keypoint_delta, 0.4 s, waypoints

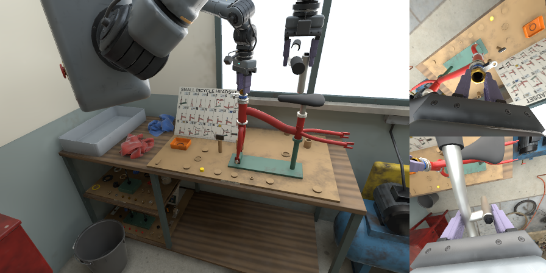R 274 159 695, 0 100 0, 95 -1 -33, 61. L 144 305 899, 0 100 0, -47 0 88, 31. Base. Camera 698, -3 50 86, 100 6 0

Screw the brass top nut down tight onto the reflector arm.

R500498500510500497491501503 L500503500515499473484499527 B500500500
